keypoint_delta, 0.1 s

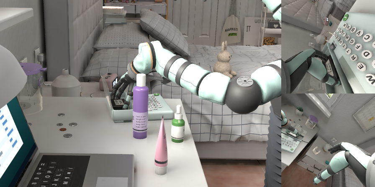R 168 101 1425, 0 100 0, -98 0 20, 81, tips 13 -10 103, 18 89 104, 3 90 105. L -55 405 1205, -35 93 -12, 39 3 -92, 68, tips 12 1 105, 17 -78 106, 3 -81 105. Camera 1166, 1 30 95, 100 -2 0

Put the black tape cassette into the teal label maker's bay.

R500500500500500500500500500 L500501499492500517506501484t501491501i500505501m500504500
